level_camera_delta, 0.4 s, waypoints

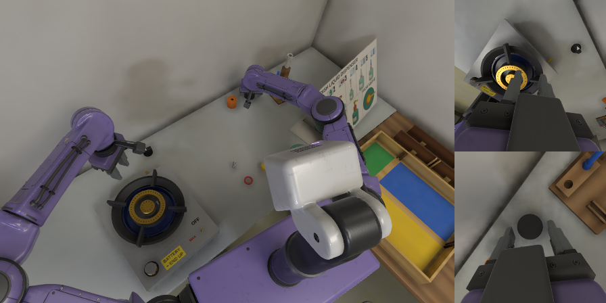R 146 919 859, 4 88 46, 100 -1 -7, 67. L -274 718 362, 0 100 0, 26 0 96, 35. Base. Camera 950, 4 86 51, 100 -5 0

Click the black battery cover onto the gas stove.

R500510506500500500500 L500500500 B500500500
